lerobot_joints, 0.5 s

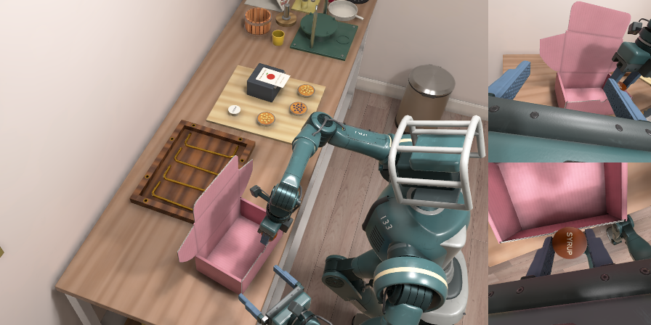R joints 111 -4 -86 75 -80 99 100, 432 95 149, 16 -6 -99, -33 -94 0, 46. L joints 12 40 34 132 -93 70 -13, 423 295 229, 80 -59 -7, -60 -80 -5, 110. Torso joints 286. Base. Camera 353 886 1436, 12 -62 -77, -98 -19 0
{"right_j1.pos": 110.6, "right_j2.pos": -4.4, "right_j3.pos": -86.2, "right_j4.pos": 75.5, "right_j5.pos": -80.2, "right_j6.pos": 98.7, "right_j7.pos": 99.6, "right_grip.pos": 41, "left_j1.pos": 12.4, "left_j2.pos": 39.7, "left_j3.pos": 34.3, "left_j4.pos": 132.3, "left_j5.pos": -93.3, "left_j6.pos": 69.8, "left_j7.pos": -13.0, "left_grip.pos": 100, "t1.pos": 286.4, "forward.pos": 0.0, "left.pos": 0.0, "turn_left.pos": 0.0}

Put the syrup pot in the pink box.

{"right_j1.pos": 110.6, "right_j2.pos": -4.2, "right_j3.pos": -86.2, "right_j4.pos": 75.6, "right_j5.pos": -80.2, "right_j6.pos": 98.7, "right_j7.pos": 99.6, "right_grip.pos": 38, "left_j1.pos": 12.4, "left_j2.pos": 39.7, "left_j3.pos": 34.2, "left_j4.pos": 132.4, "left_j5.pos": -93.4, "left_j6.pos": 69.7, "left_j7.pos": -12.8, "left_grip.pos": 100, "t1.pos": 286.4, "forward.pos": 0.2, "left.pos": 31.6, "turn_left.pos": -2.3}
